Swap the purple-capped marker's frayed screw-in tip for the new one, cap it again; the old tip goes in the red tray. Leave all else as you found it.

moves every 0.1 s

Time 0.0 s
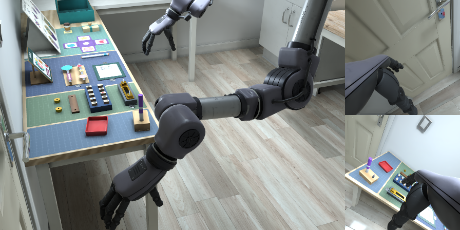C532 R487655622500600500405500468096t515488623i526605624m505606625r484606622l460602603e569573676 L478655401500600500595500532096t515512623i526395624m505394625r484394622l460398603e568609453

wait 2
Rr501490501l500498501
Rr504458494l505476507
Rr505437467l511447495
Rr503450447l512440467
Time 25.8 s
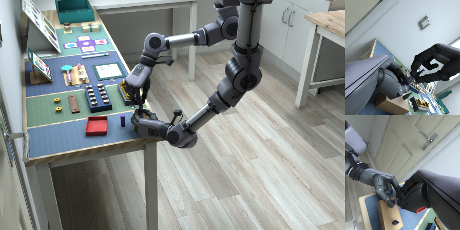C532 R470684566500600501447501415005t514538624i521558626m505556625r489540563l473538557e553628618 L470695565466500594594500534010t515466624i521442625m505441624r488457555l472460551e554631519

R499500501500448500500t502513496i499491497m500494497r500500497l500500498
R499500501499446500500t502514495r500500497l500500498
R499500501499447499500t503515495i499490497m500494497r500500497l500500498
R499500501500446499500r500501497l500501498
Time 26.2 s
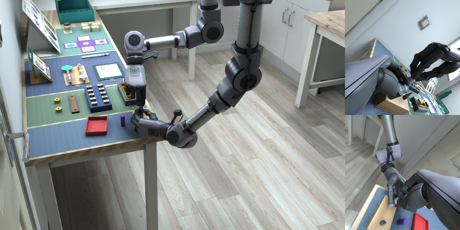C532 R470684566499600500521500402004t514538624i521557626m505556625r489540560l473538554e534632619 L470695565466500594594500534010t515466624i521442625m505441624r488457555l472460551e554631519

R499499501501446499500r500501497l500501498
R499499501501447499500i499490496l500501498
R499499501500458499500
R499499500500479499500r500501499l500501499
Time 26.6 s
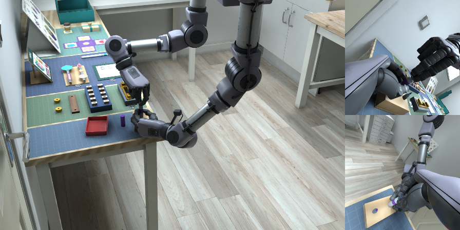C532 R469684566499600499580500441004t515538624i521557626m505556625r488541557l473539552e520633609 L470695565466500594594500534010t515466624i521442625m505441624r488457555l472460551e554631519

R500499500501494499500
hold
hold
Rt501507498i500495499m500497499
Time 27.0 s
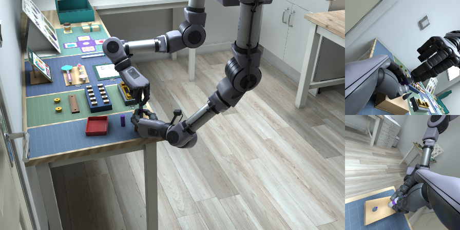C532 R469684566500600500583500445004t515538624i521557626m505556625r488542556l472540552e518632607 L470695565466500594594500534010t515466624i521442625m505441624r488457555l472460551e554631519

R500500500500502500500t500499500i500499500m500499500
R500500500500504500500i500501500m500501500
R501500501500509500500
R501500501500524500500t500500499i500501500m500501500
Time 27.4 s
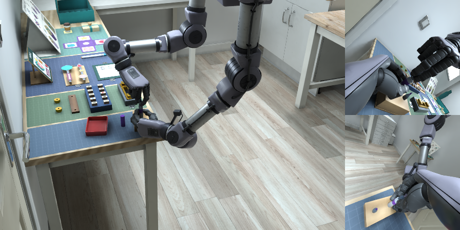C532 R469684566500600500579500439008t514536625i521559626m505557625r488542556l472540552e519632609 L470695565467500594594500533010t515466624i521442625m505441624r488457555l472460551e554631519

R502501500500540500500t500499500i500501500m500501500
R502501500500548500500t500496500i500505499m500504499
R502500500500551500500m500504499
R501500499500550500500i500503500m500504499
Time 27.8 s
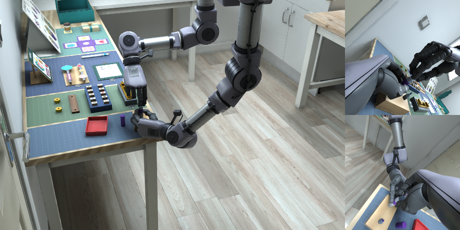C532 R470684566501600501527501404014t514533624i522562625m505561625r488542556l472540552e532632618 L470695565467500594594500533010t515466624i521441625m505441624r488457555l472460551e554631519

R501500499500549501500m500501500r500500501 L500501500
R501500499500550501500i500499500m500499501r500499505l500499504
R501500499499551501500r500499505 L500501500
R501500498499550501500r500499505l500499505
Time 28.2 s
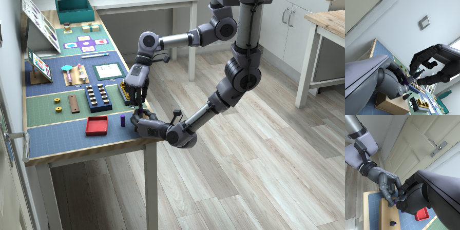C532 R470684566501600500457501410015t514532624i522563626m505562625r488541560l473539555e550629620 L470695565467500594594500533010t515466624i521441625m505441624r488457555l472460551e554631519

R500499498500548501500i500499500r500499505l500499504
R500499499500530501500r500499504l500499503
R499499500500511501500
Rr500500501l500500501
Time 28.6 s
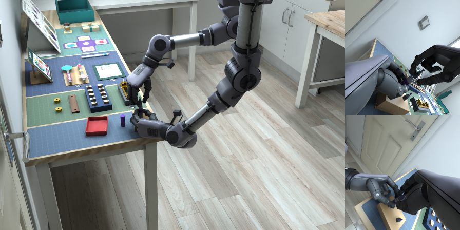C532 R470684566501600499422500438015t514532624i522562626m505561626r489540565l473538559e561625613 L470695565467500594594500533010t515466624i521441625m505441624r488457555l472460551e554631519

Rr500500501
hold
R501500500
Rt501504500i500496500m500496500
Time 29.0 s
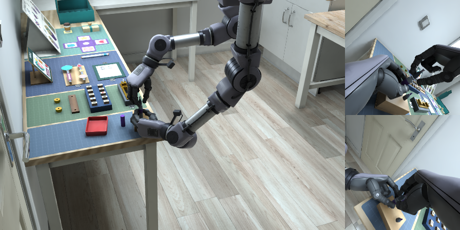C532 R470684566501600499422500438015t514532624i522562626m505561626r489540566l473538559e561625613 L470695565467500594594500533010t515466624i521441625m505441624r488457555l472460551e554631519

Rt501505500i499494500m500495500
R500500500501499501500t500505500i499494500m500494500
Rt500505500i500499499m500500499
R500501500t500502499i500497499m500498499
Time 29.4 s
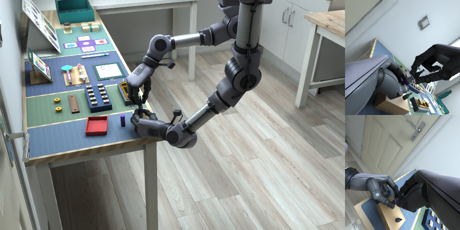C532 R470684566500600500422500437007t515537625i521558626m505558626r489540566l473538559e561625613 L470695565467500594594500533010t515466624i521441625m505441624r488457555l472460551e554631519

R500501500500499500500t501507497i500494498m500495497r500500499l500500499
R500500500500490500500t501511496i499491498m500492497r500500497l500500497
R500500500500475500500t502514495i499491497m500492497
R500500502500461500500r500500497l500500498
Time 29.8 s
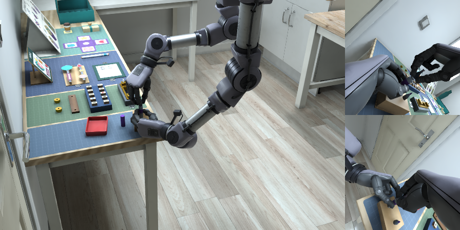C532 R470684565500600501434500425004t515537624i521556626m505556625r489540563l473538557e557627616 L470695565467500594594500533010t515466624i521441625m505441624r488457555l472460551e554631519

R500500502500452500500r500500497l500500498
R500500502499448499500l500500498
R499500501499446499500r500500497l500500498
R499500502500446499500
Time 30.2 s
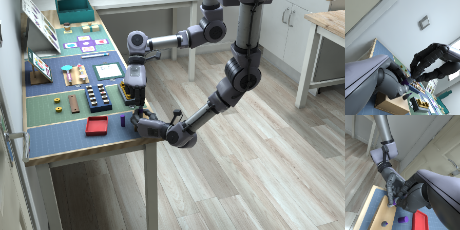C532 R470684566499600500501500400004t515538624i521556626m505556625r489540560l473538554e539631620 L470695565466500594594500534010t515466624i521441625m505441624r488457555l472460551e554631519

R499500502500445499500t501513495m500494497r500501497l500501498
R499500501500446499500
R499499501500447499500
R499499500500458499500r500501499l500501498
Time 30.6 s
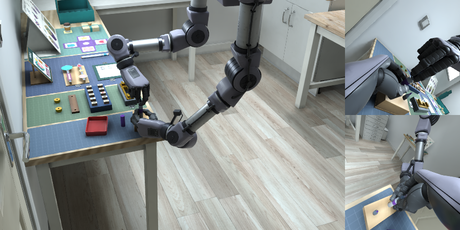C532 R469684567499600499577500437004t515538624i521556626m505556625r488541557l473539552e522633611 L470695565466500594594500534010t515466624i521441625m505441624r488457555l472460551e554631519

R499499500501479499500
R500499501501494499500
Rt501513496r500501499l500501500
hold
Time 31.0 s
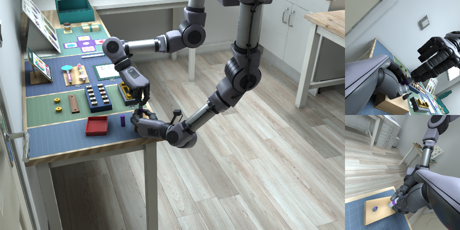C532 R469684567500600499584500445004t515537624i521556626m505556625r488543556l472540551e518632608 L470695565467500594594500533010t515466624i521441625m505441624r488457555l472460551e554631519

Rt500507498i500496499m500497499
R500500500500501500500t500500499i500500501m500499500r500499501l500499500
R500500500500503500500i500501500m500501500
R501500500501505500500t500499500
R501500500501516500500i500501499m500501499
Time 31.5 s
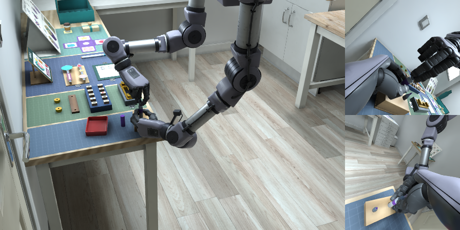C532 R469684567500600500581500442007t515536624i521558626m505558626r488542557l472539551e519632608 L470695565467500594594500533010t515466624i521441625m505441624r488457555l472460551e554631519

R501501500500533500500t500499500m500501499
R502500500500545500500t500497500i500503500m500503500
R502500500500549500500t500498500
R501500499500550501500t500499500m500502500
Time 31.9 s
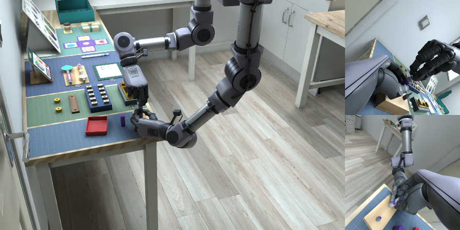C532 R470684566500600501545500411011t515534624i522560626m505561625r488542557l472539551e529633617 L470695565467500594594500533010t515466624i521441625m505441624r488457555l472460551e554631519

R501500499500551501500
R501500499499549501500i500501500r500500501l500500501
R500500498499549501500t500499500r500499504l500499504
R500499498500551500500r500499505l500499504
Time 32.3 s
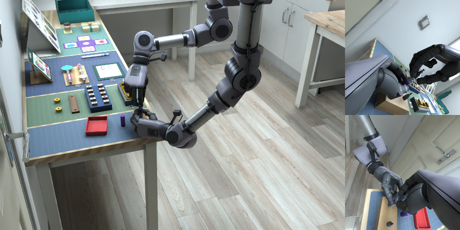C532 R470684566501600500474501403013t515534624i522561626m505562625r488542557l472539552e548630621 L470695565467500594594500533010t515466624i521441625m505441624r488457555l472460551e554631519

R500499498500550501500r500499506l500499505
R500499499500540501500r500499505l500499505
R500499499500519501500
Rr500500502
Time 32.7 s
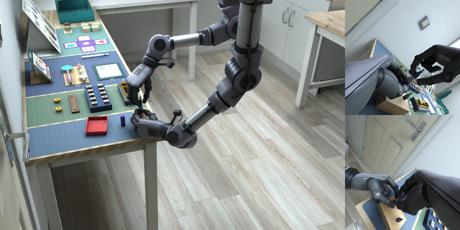C532 R470684566501600499422501437014t515533624i522562626m505562625r489540565l473537559e560626613 L470695565467500594594500533010t515466624i521441625m505441625r488457555l472460551e554631519

R500500500
hold
hold
Rt500499501
R501500500
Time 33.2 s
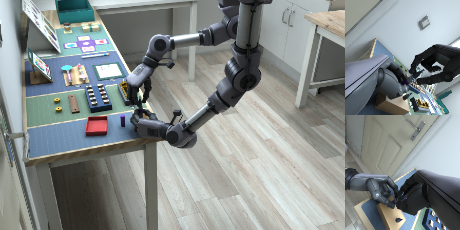C532 R470684566501600500422500437015t515532624i522562626m505562625r489540566l473537559e561625613 L470695565467500594594500533010t515466624i521441625m505441625r488457555l472460551e554631519

hold
hold
hold
Rt500505500i500495500m500497500
Rt500506500i499493500m500495500
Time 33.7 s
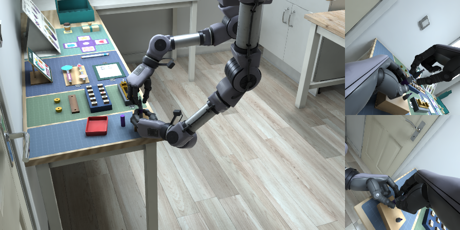C532 R470684566501600500422500437011t515534625i522559626m505560625r489540566l473537559e561625613 L470695565467500594594500533010t515466624i521441625m505441625r488457555l472460551e554631519

R500500500500499501500t500506499i499493499m500495500
Rt500506500i500498499m500495500
R501500500500499500500t501504498i500496498m500499499
R501500500500497500500t501510497i499493498m500497498r500500498l500500499
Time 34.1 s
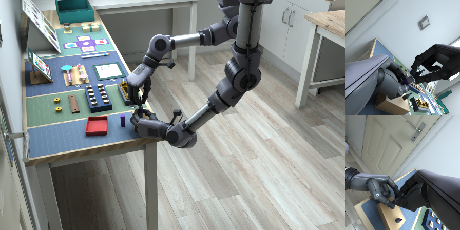C532 R470683565500600500423500436006t515537625i521557626m505558626r489540566l473537559e561625613 L470695565467500594594500533010t515466624i521441625m505441625r488457555l472460551e554631519

R500501500500483500500t501511496i499492498m500496497r500500497l500500497
R500500501500467500500m500495498
R499500502500455500500m500495498r500500497l500500498
R499500502500450499500t502512496i499492497r500500497l500500498
